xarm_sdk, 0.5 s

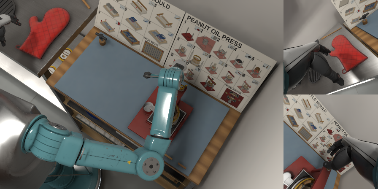R 485 -466 253, 0 0 -100, 100 -8 0, 32, tips 15 23 124, 24 70 125, 7 71 125. L 415 281 192, 0 0 -100, -100 0 0, 96, tips 15 12 123, 21 -106 124, 4 -106 125. Base. Camera -57 -578 1387, 34 16 -92, 42 -91 -1
right.set_servo_cartesian([484.7, -465.7, 252.8, -179.8, -0.1, 85.4])
right.set_gripper_position(287)
right.move_thumb(15.3, 23.0, 124.4)
right.move_index(23.7, 70.2, 125.1)
right.move_middle(6.5, 70.6, 125.0)
left.set_servo_cartesian([414.9, 281.2, 191.7, 180.0, 0.0, -90.0])
left.set_gripper_position(850)
left.move_thumb(15.1, 12.0, 123.1)
left.move_index(21.2, -105.7, 124.2)
left.move_middle(4.1, -106.2, 125.3)
base.move(0.0, 0.0, 0.0)

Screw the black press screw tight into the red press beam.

right.set_servo_cartesian([523.5, -355.6, 217.6, -180.4, -0.1, 84.1])
right.set_gripper_position(285)
right.move_thumb(15.5, 22.7, 124.1)
right.move_index(23.7, 69.7, 125.1)
left.set_servo_cartesian([415.1, 281.2, 191.7, 180.0, 0.0, -90.0])
left.move_thumb(15.1, 11.9, 123.1)
left.move_middle(4.1, -106.1, 125.3)
base.move(-0.1, -0.1, 0.0)
